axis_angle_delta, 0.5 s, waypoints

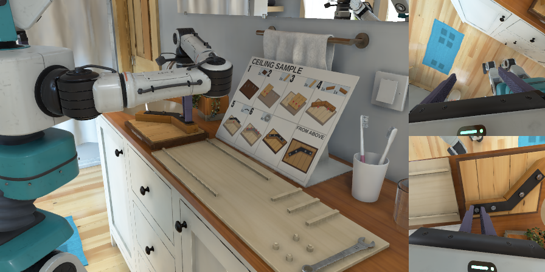R 497 -252 76, 0 0 -100, 76 65 0, 19. L 290 300 223, 0 0 -100, 0 -100 0, 128. Base. Camera -497 -796 439, 84 41 -36, 43 -90 -1

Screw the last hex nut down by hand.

right position: 0.1 0.0 0.1; rotation: 0.01 -0.20 -0.98 0.2; gripper: 1.8
left position: 0.0 0.0 0.0
base: 0.0 0.0 0.0
